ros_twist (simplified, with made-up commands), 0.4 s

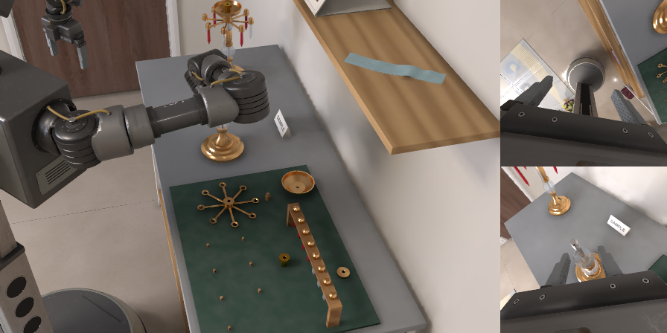R 633 -217 224, 69 21 -70, 29 -96 0, 52. L 367 120 365, 0 0 -100, 0 -100 0, 110. Base. Camera -570 -1138 1312, 61 41 -68, 57 -82 1

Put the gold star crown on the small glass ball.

right_twist: {linear: {x: -0.057, y: -0.018, z: 0.050}, angular: {x: -0.01, y: 0.02, z: -0.01}}
right_gripper: {position: 0.052}
left_twist: {linear: {x: 0.000, y: 0.000, z: 0.000}, angular: {x: 0.00, y: 0.00, z: 0.00}}
left_gripper: {position: 0.110}
cmd_vel: {linear: {x: 0.000, y: 0.000}, angular: {z: 0.000}}
